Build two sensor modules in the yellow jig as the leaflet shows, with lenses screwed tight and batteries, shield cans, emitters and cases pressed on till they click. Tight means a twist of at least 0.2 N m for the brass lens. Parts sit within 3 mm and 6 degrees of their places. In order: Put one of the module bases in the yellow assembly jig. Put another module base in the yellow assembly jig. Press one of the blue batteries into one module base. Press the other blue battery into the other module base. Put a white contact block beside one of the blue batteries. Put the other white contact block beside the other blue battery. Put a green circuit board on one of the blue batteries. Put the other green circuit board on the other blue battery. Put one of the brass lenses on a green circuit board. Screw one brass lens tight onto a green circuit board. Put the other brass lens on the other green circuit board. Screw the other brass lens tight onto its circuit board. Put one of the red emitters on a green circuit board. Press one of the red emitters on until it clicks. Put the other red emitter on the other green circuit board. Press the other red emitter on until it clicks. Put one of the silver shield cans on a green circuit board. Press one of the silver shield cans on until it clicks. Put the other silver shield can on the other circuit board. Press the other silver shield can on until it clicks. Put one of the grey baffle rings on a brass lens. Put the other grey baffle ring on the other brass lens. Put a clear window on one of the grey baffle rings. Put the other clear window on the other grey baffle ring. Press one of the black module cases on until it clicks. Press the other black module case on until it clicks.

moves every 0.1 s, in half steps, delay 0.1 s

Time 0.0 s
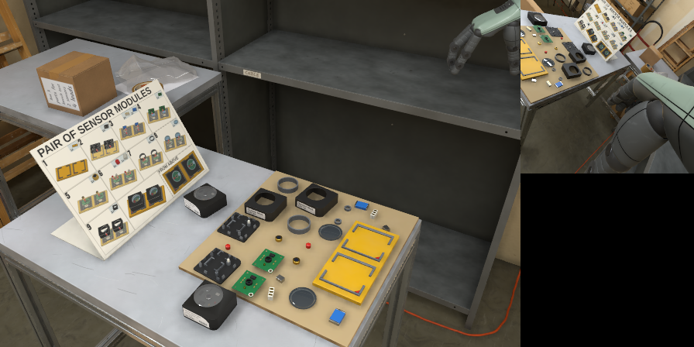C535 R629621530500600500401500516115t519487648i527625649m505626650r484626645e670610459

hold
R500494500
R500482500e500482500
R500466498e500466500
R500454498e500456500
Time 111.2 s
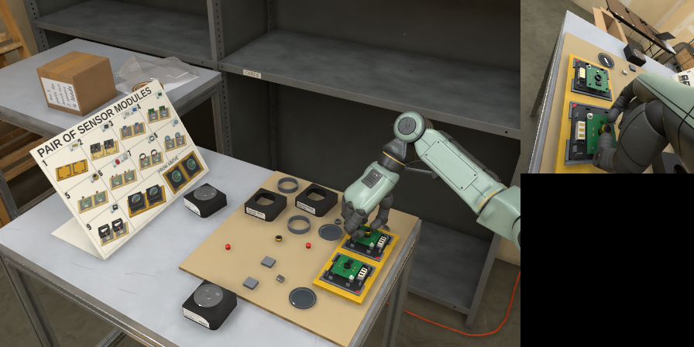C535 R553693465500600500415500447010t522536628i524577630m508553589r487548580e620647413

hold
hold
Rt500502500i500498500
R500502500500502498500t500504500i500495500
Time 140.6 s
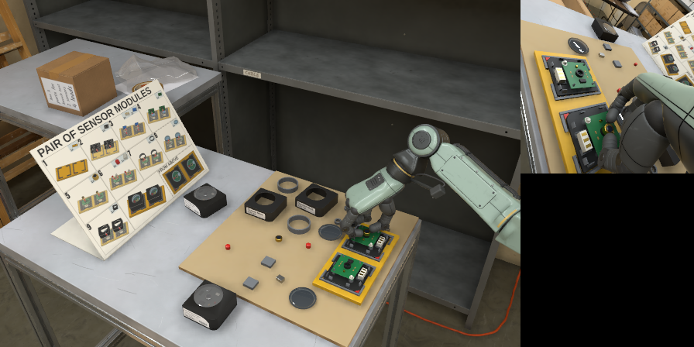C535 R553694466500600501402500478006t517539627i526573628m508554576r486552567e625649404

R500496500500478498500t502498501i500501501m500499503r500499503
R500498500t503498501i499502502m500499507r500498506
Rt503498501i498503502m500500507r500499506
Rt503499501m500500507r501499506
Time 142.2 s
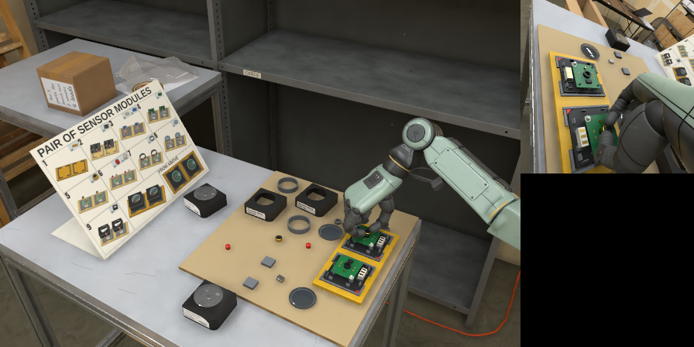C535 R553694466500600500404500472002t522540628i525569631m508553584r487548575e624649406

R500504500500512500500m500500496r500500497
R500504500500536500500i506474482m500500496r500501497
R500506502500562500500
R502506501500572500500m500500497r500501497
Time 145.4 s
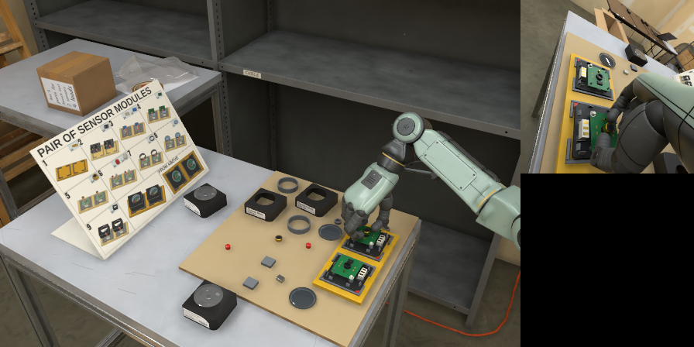C535 R553694466500600500414500449011t525535629i523577631m508552589r487549579e620647413

hold
Rt495502499i500498499
Rt497504499i501495499
R496500499t497505499i501494499
R496500499500502500500i501494499
Ri501494499
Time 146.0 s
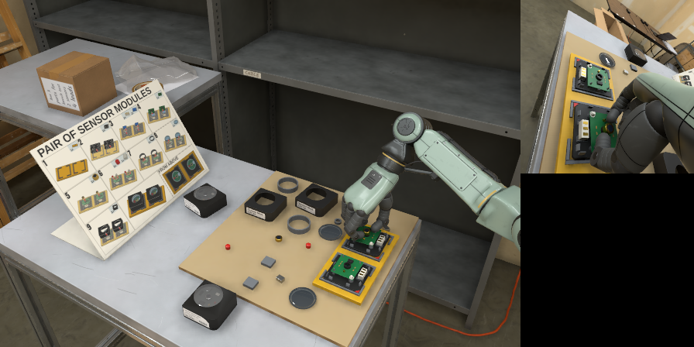C535 R553694466500600500414500449010t525535630i523576632m508552590r487549579e620647413

Ri500498500
Ri500501500
R498500500t500502498i501495497m500500499
R500500500500502500500t502513493i503484491m500500497r500500497
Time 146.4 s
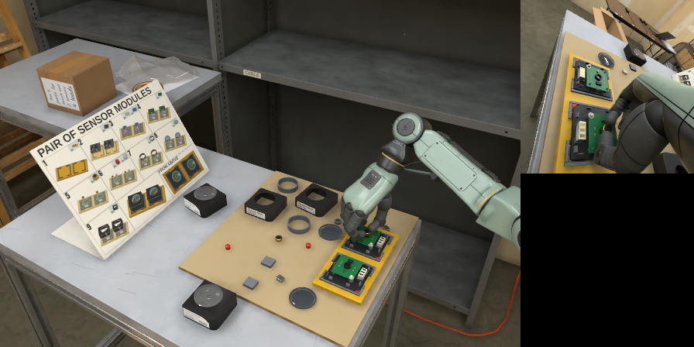C535 R552694465500600500414500450004t522539629i524571631m508552590r487549579e620647412

Rt503522487i505477485m500499496
R500502500500502500500t503525486i505477485m500500496r500500496
R500502500500504500500i505477485m500500496r500500497
R500502500500506500500t502521489i504480488m500500496r500500497
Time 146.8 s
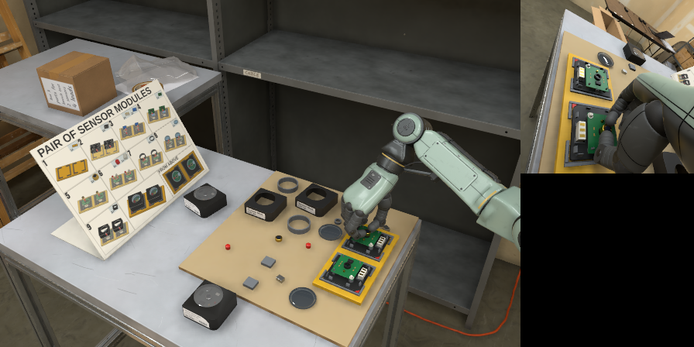C535 R552694466500600500413500451002t522539628i524569630m508552586r487549576e621647412

R500504500500524498500t502517491i503483491m500500496r500500497
R502504501500552498500i503484491m500500496r500500497
R502504501500568500500t503519490i503481489m500500496r500501497
R502504500500572500500t505522488i503479487m500500496r500501497
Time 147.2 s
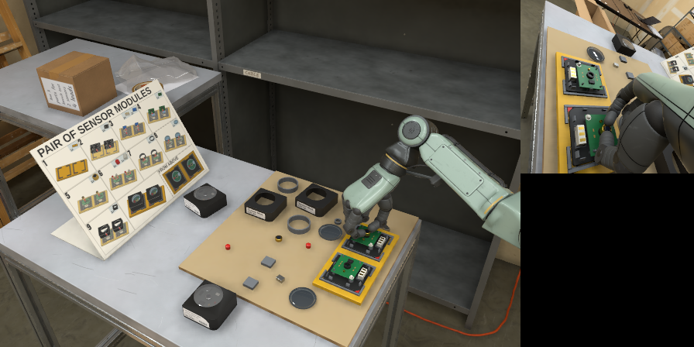C535 R552694466500600500405500470002t521540628i526569630m508552580r487549572e624648407

R502504501502572500500t507525486i504477485m500501497r500501497
R502506501502572500500t508527483i505475483
R502506500500568502500t509527483m500502499r499501498
R502506500500564502500t510527483i505476483r499502499
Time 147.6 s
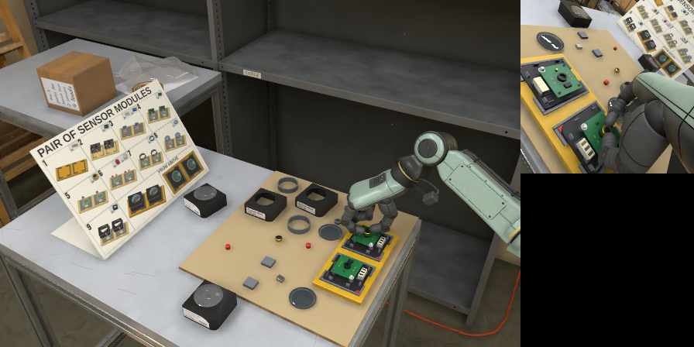C535 R553694466500600500403501523002t517540629i525568630m508553576r487550569e631651394

R502508500502560500500
R501510498502550500500
R501510496500540500500t513527482
R499512496500524500500
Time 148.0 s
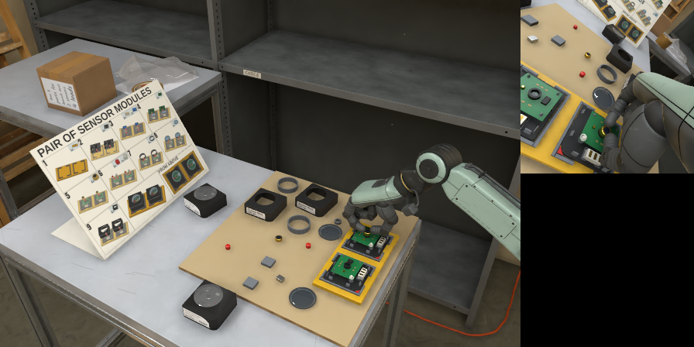C535 R553693466500600500421500562002t514540628i525567630m508554576r486552568e635652387

hold
hold
R499510494500500498500t511521489i504482489
R499510494500498498500t504508497i501493497
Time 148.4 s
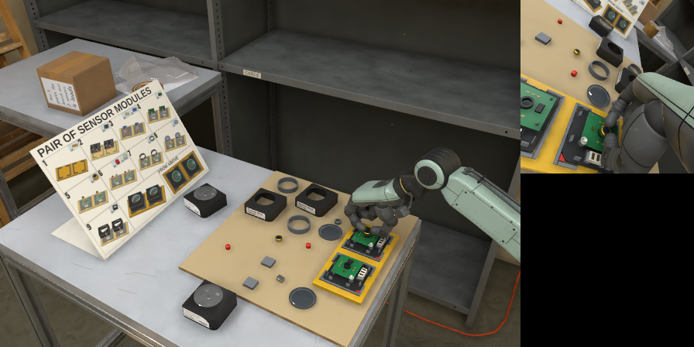C535 R554694467499600500428499569001t514540628i525567630m508554576r486552568e636652386

R499510496500494498500t500499500i500499500
R499510496500488500500i500501500
R499510494500474500500t500499500
R499506496500460500500t500498500i500502500
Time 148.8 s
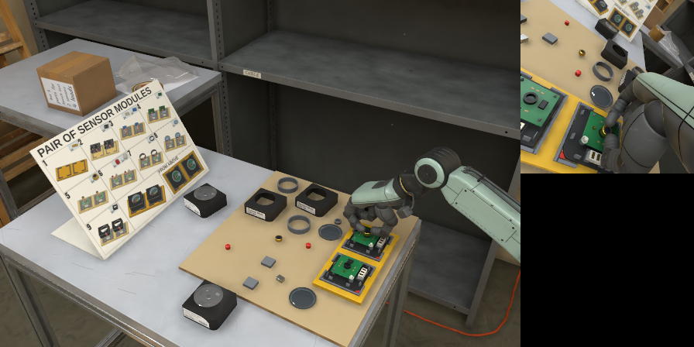C535 R553695466500600500420500560003t514539628i525568630m508554576r486552568e636652387

R498500500500448500500t501496500i500503500
R498498500500442500500t503493500i499508500m500499504r500498503
R498500500500438500500t506496501m500498508r500497507
R498498500498434500500t506500500m500498509r501497508
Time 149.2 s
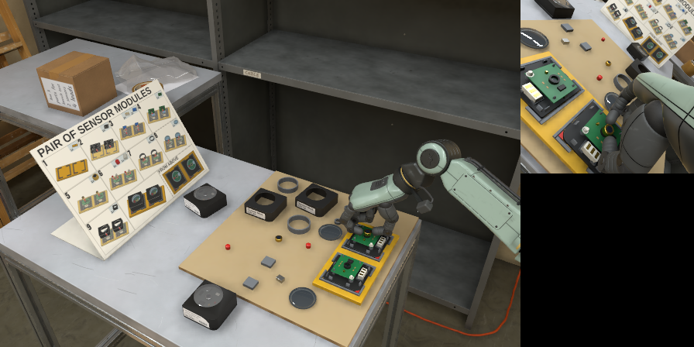C535 R553695466500600501402500521012t517533628i524576630m508553580r486550571e631651394

R498498500498434499500t504503500m500499508r500499507
R500498500500434498500t502503500m500500506r500500505
R500496500500444500500r500500503
R500494500498458500500t501501500r500500502
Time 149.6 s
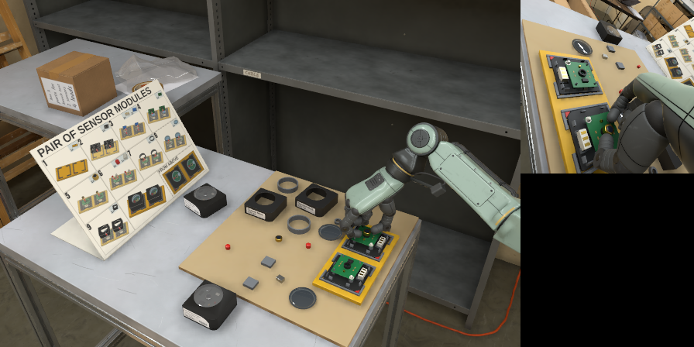C535 R553694466500600501403500477010t521536628i524577630m508552588r486549578e626650403

R502496500498476499500t501500500
hold
hold
R498500500i500499500
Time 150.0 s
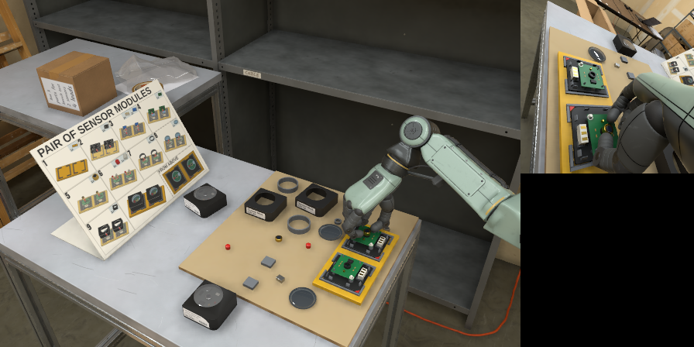C535 R553694466500600500407500463009t522536628i524577630m508552589r486549579e623648408

Rt500504500i500496500
R499500502i500495500
R500500502500502500500i501495500
Rt500502500i501495500
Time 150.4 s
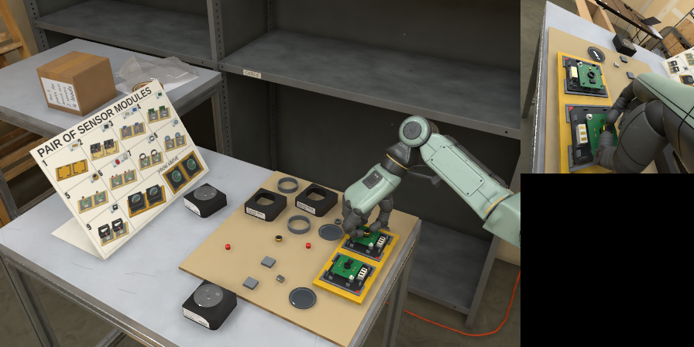C535 R553694466500600500407500464004t522539629i524572630m508552589r486549579e623648409

Ri501495500
Rt500502498i500496498
R500500500500502500500t502513493i503487492m500500497r500500497
Rt503523486i504479485m500500496
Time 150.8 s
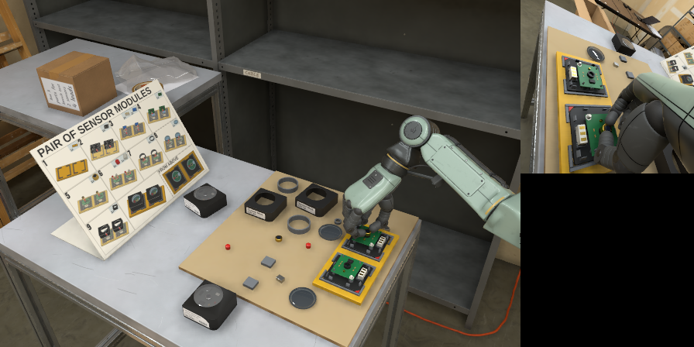C535 R553694466500600500407500464002t522540628i524570630m508552589r486549579e623648409

R500502500500502500500t504525485i505477484r500500496
R500502498500504500500t503527484i504474482m500500496r500500497
R500502498500512500500m500500496r500500497
R502504500500538500500m500500496r500500497
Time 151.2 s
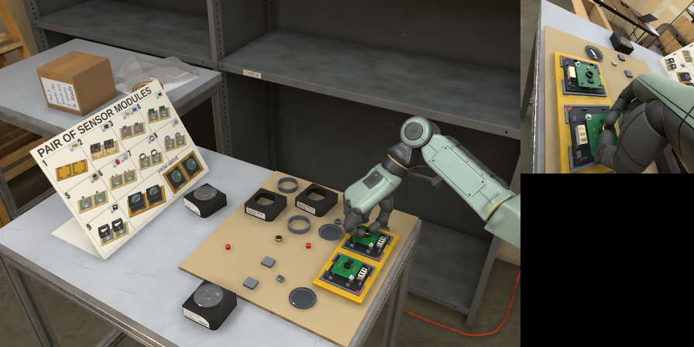C535 R553694466500600500405500469001t522540628i524570631m508552583r486549574e624648407

R502504501500566500500m500500496r500501497
R502504501502576500500
R502504501502574500500t508527483m500500497r500501497
R502504501500568500500
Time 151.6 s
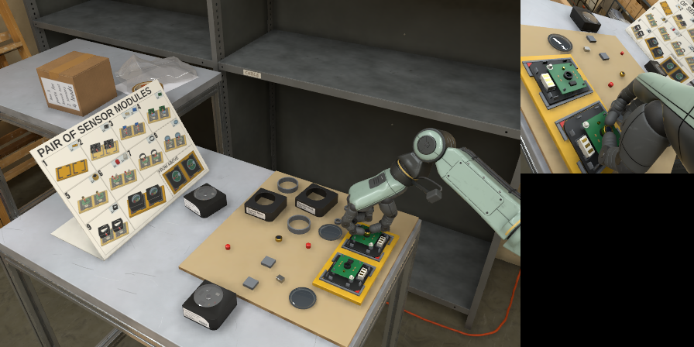C535 R553694466500600500402501521001t517541629i525569631m508552579r486550571e631651395

R502506501500564500500t510527483m500501498r500501497
R502506501502562500500
R502508500502554501500
R500510498502542501500
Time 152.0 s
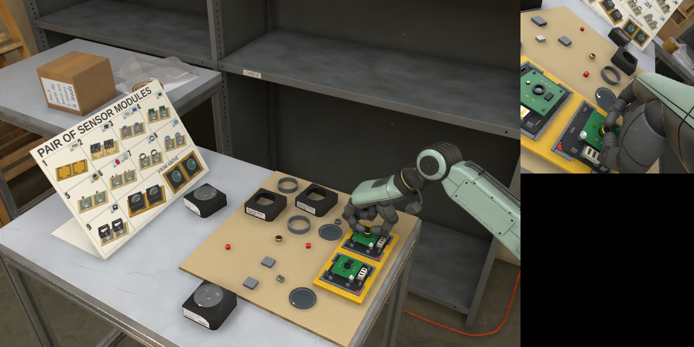C535 R554694466500600500418500557001t516541629i525568630m508553577r486551568e634651389

R500510498500526500500
Rt513528482i505476483m500501499r500501499
hold
hold
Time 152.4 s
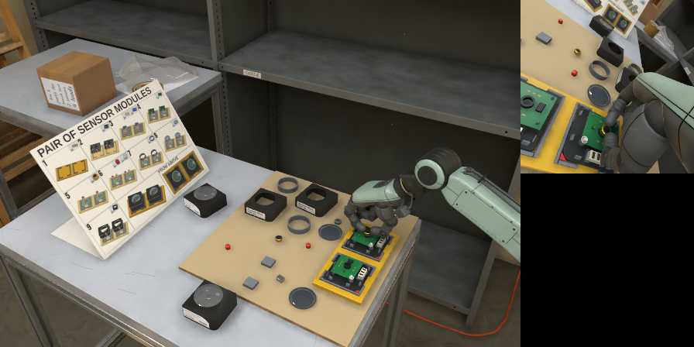C535 R554694466499600500428500569001t515541629i525568630m508554576r486552567e636652386

R500510498500498498500t512524486i504479487
R500510498500494498500t505511495i501491495
R498510499500490500500t500499500i500499500
R500510498500488500500i500501500
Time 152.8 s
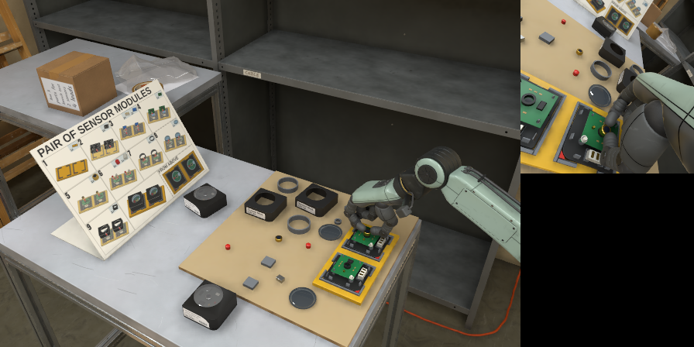C535 R554694466500600500425500567002t515541629i524568630m508554576r486552567e636652387

R500506498500488500500t500499500
R500500498500490500500t500499500i500502500
R500492498500494500500t500497500i500503500
R500488500500496500500t502494500i500507500m500499503r500499503
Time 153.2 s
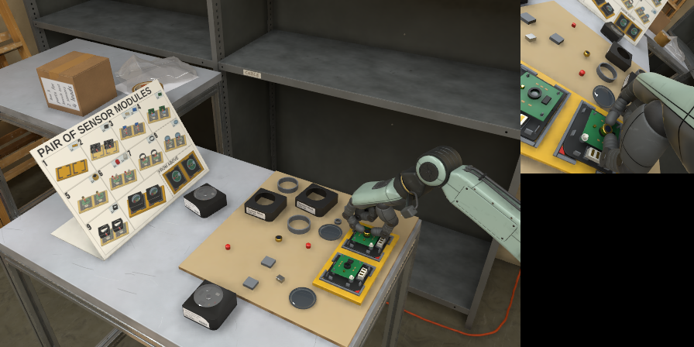C535 R554694466500600500420500560005t515539628i525571630m508554576r486552567e636652387

R500484500t504495500i499507500m500498508r500497507
R498482500t505498500m500498509r500497508
R496482501t504501500m500499508r500498508
R492484502500496500500t503501500m499500506
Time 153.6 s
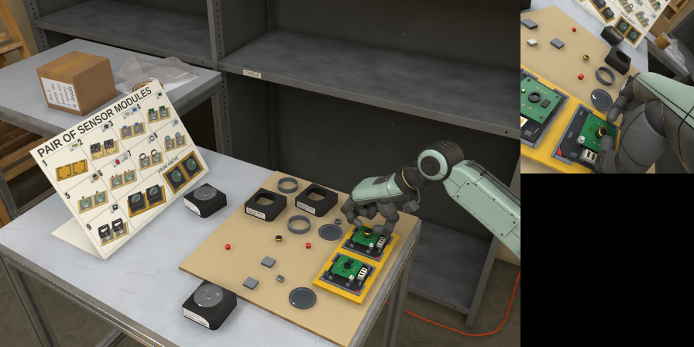C535 R553690466500600500419500559011t520535628i524577630m508552585r486548576e635652388

R476490502500490500500r500500504
R454496505500484498500
R428500509500478498500
R410502512500472500500
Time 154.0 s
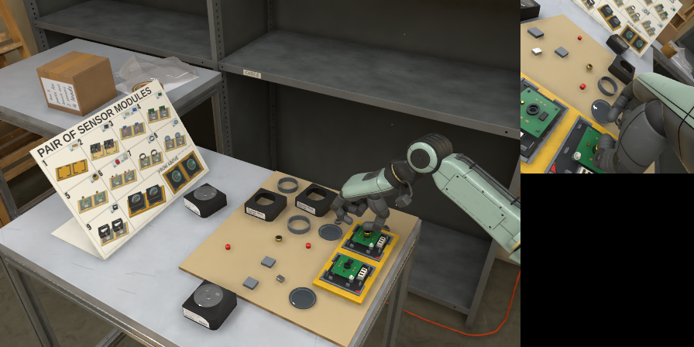C535 R544689467501600500413500549011t522535628i524578630m507552589r486548580e628651395

R402500511500468502500
R401500510500468502500m500500501
R401502510500468502500
R404508511500468502500
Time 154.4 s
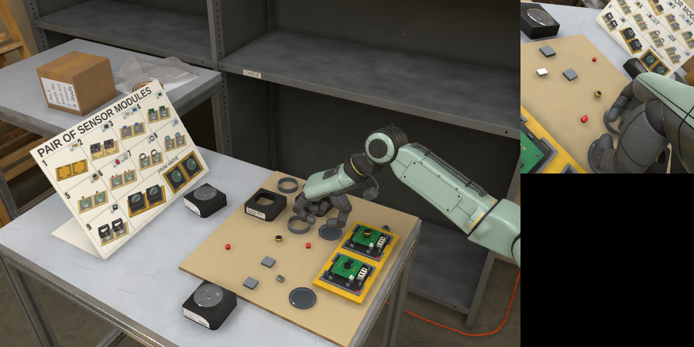C535 R522689470501600500404501526011t522535628i524578630m507552589r486548580e613646408

R410518512499470502500
R418528510499474502500
R438528507500480502500
R460520504500486502500
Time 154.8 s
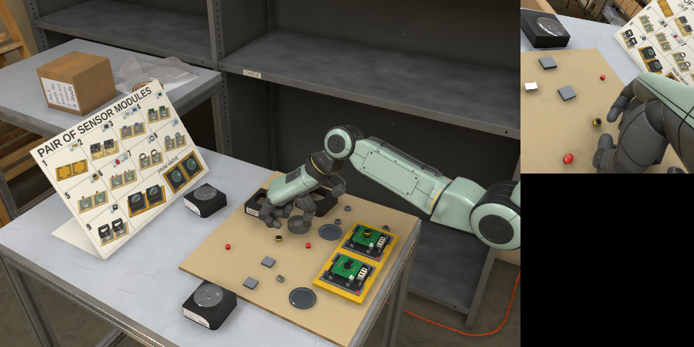C535 R505694472501600500400501508011t522535628i524578630m507552590r486548580e602640417

R484510500i500499500
hold
R502500500
hold
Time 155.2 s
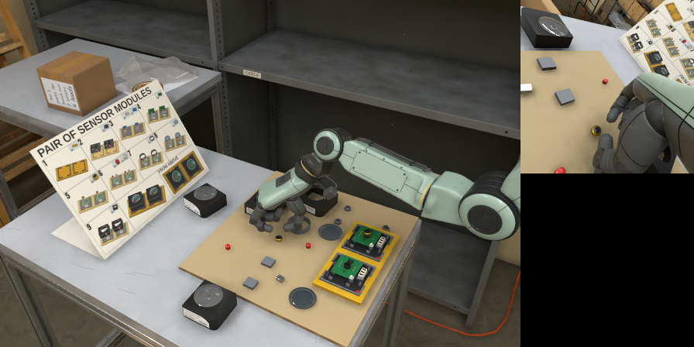C535 R502696472500600500400500504010t522535628i524577630m507552590r486548580e597637420

hold
hold
R500504492
R500508484
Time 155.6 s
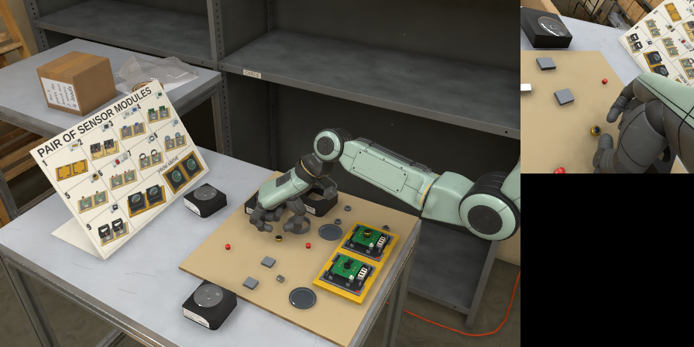C535 R502696472500600500400500504010t522535628i524577630m507552590r486548580e597638420

R499514488
R499516496
R500514498
R500514500
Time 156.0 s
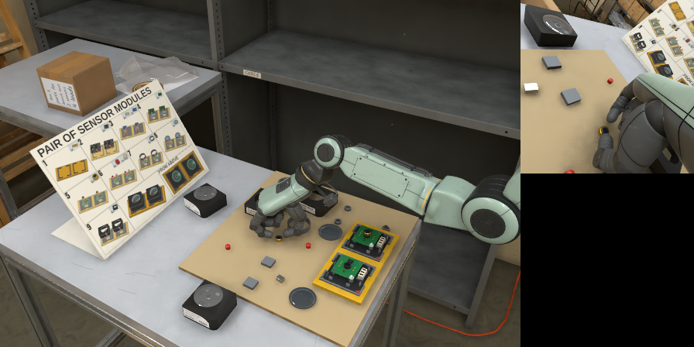C535 R502699470500600500400500504010t522535628i524577630m507552590r486548580e598638419

hold
R500502500
hold
hold
Rt500503500i500497500
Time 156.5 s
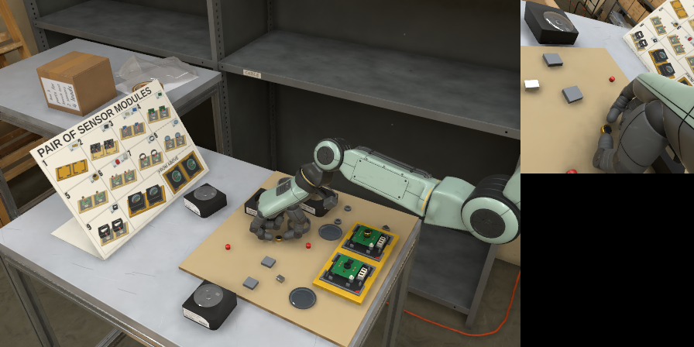C535 R502701470500600500400500504010t522535628i524577630m507552590r486548580e598638419

Rt500505500i500495500
hold
Ri500495500
Ri501495500
Ri501495500
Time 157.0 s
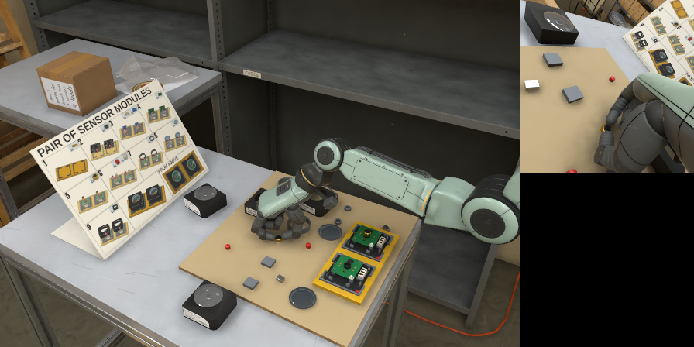C535 R502701470500600500400500504003t522540628i524572631m508552590r486548580e598638419

Rt500499499i500498499
Rt501503498i500496497m500500497r500500497
Rt502508496i501493495m501500496r500500496
Rt502509496
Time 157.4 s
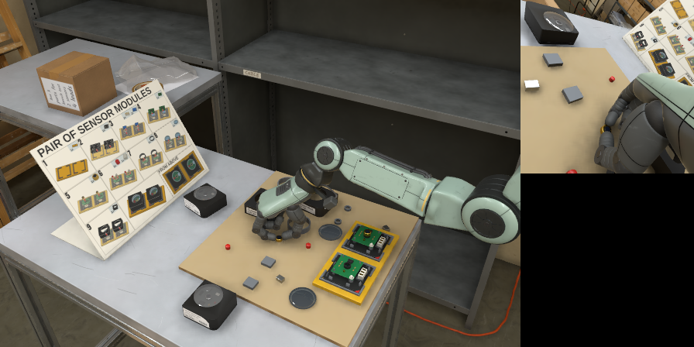C535 R502700470500600500400500504003t522539628i524569630m508552589r486548579e598638419

Rt502510496i502491496m500500496r500500497
Rt501510496m500500496r500500497
Rm500500496r500500497
Ri501490495m500500496r500501497
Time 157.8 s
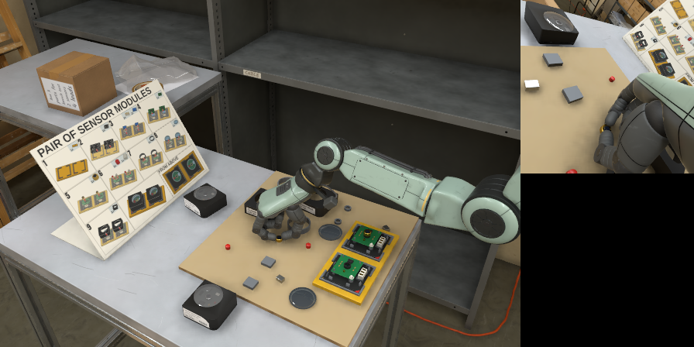C535 R502700470500600500400500504002t523540628i525569631m508552583r486549574e598638419

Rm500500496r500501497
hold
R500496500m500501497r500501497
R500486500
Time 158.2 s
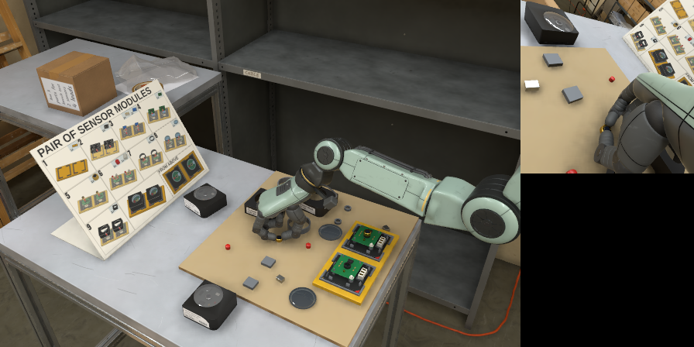C535 R502700470500600500400500504002t523540628i524569631m508552579r486549571e598638419

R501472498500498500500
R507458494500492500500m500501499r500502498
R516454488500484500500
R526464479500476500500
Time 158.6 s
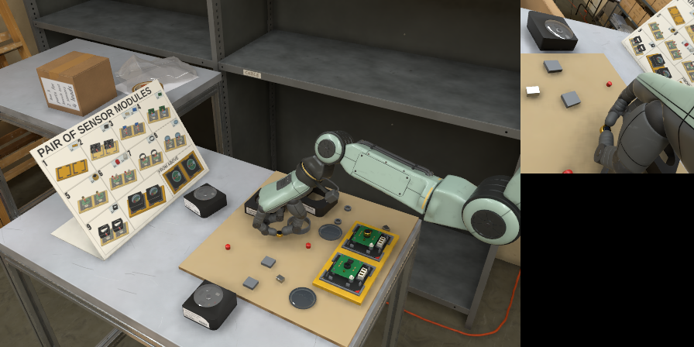C535 R503693469500600500400500500000t523543627i525566629m508554576r486552567e599639418

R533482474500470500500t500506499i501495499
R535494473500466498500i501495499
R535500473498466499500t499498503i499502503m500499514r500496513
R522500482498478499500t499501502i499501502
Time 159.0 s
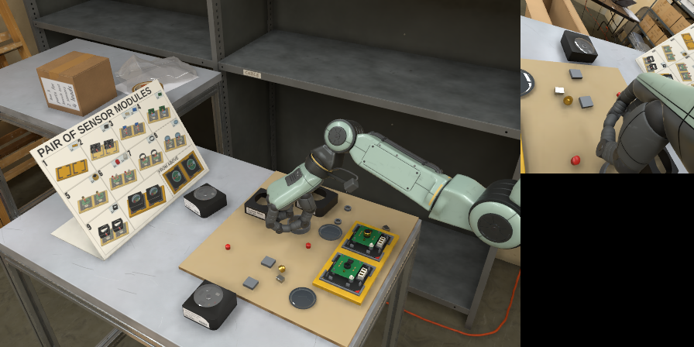C535 R509689464500600501402500480000t523547626i526561628m508554576r486552567e601640418

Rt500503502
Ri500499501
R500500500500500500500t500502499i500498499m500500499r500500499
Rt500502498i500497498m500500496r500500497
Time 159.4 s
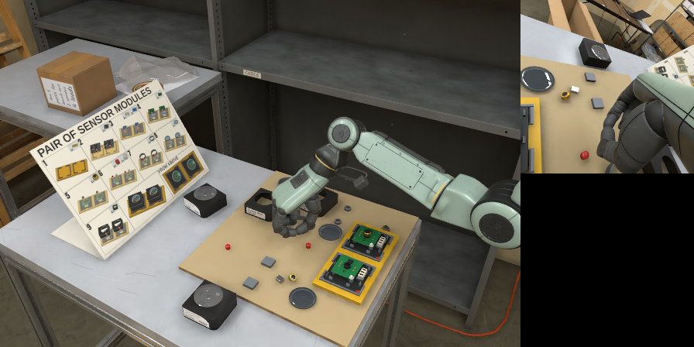C535 R511689462500600500404500470000t522548629i525564631m508553590r486548580e602640418

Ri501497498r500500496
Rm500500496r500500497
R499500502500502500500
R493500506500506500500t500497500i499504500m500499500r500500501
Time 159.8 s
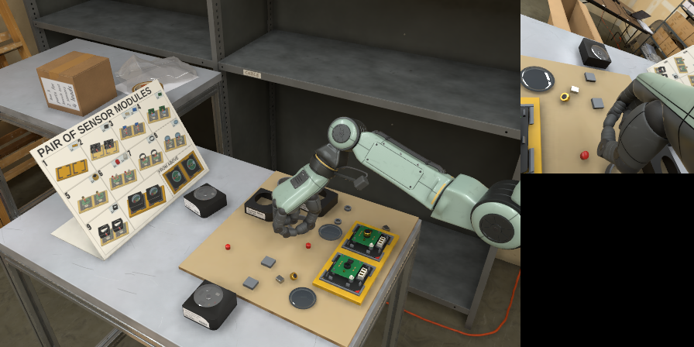C535 R511689462500600501404500471000t522548628i526563630m508553585r486548576e602640418

R485500514500514500500t500491501i498511500m500500504r500500503
R475500525500524500500t500488502i498513500m500500503r500500504
R469500532500530500500t501491500i499510500m499500503
R467508535500532500500t500496499m499500502
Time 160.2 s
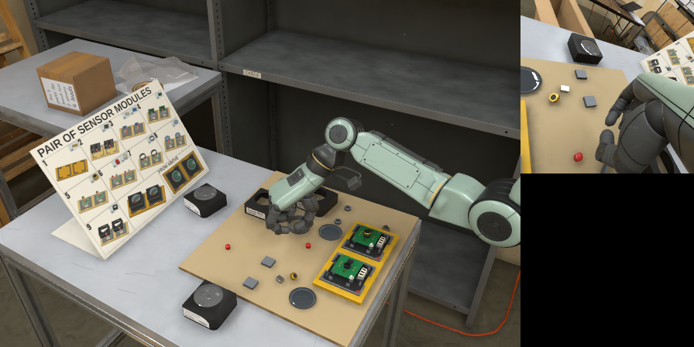C535 R508689465500600500402500481003t522540629i524572630m508552587r486548578e601639418

R470514530500528500500t500499499
R478516520500520502500m500500501
R488514511502512501500
R497508505
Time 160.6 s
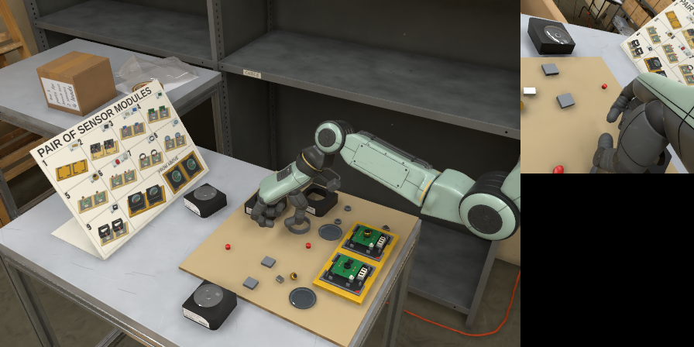C535 R502692472500600499400500501010t522536629i524577630m508552589r486548580e597637420

hold
hold
hold
R501500494502496501500
